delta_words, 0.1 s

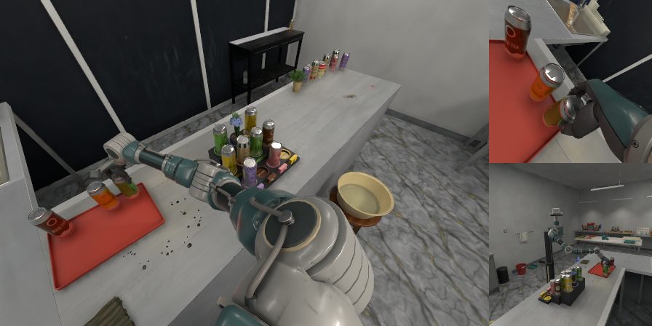R -484 591 456, 0 100 1, -94 0 34, 52, tips 15 14 124, 24 81 125, 6 80 125, -10 40 64, -21 40 57. Base. Head -60 47. Camera 713, 0 74 68, 100 0 0

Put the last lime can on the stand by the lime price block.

R up 2 away 1 close 15t501522497i499488499m500487498r500500497l500500498 B500500500
